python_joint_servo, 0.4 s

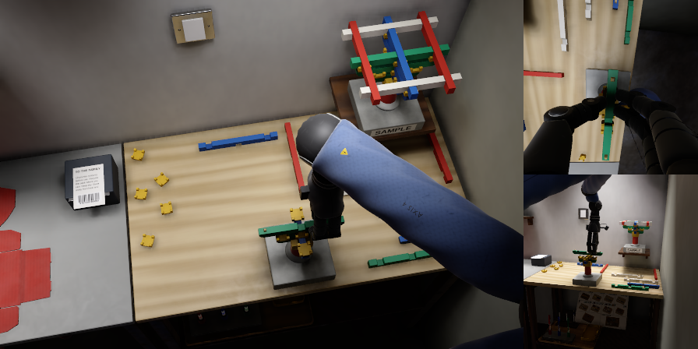R joints 128 41 -123 116 -74 26 -48, 670 -242 201, -6 0 -100, -88 -46 6, 10, tips 0 -17 176, 15 16 177, -15 15 178. Torso joints 574. Base. Camera 169 -286 1343, 44 15 -88, 30 -95 -1
arm.servo_j([2.239, 0.709, -2.141, 2.023, -1.289, 0.448, -0.834])
arm.gripper.move(0.010)
arm.move_thumb(0.000, -0.017, 0.176)
arm.move_index(0.015, 0.016, 0.177)
arm.move_middle(-0.015, 0.015, 0.178)
torso.move(0.574)
base.move(0.000, 0.000, 0.000)

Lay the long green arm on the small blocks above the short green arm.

arm.servo_j([2.236, 0.705, -2.144, 2.032, -1.287, 0.425, -0.832])
arm.gripper.move(0.000)
arm.move_thumb(0.000, -0.006, 0.172)
arm.move_index(0.015, 0.009, 0.175)
arm.move_middle(-0.015, 0.006, 0.175)
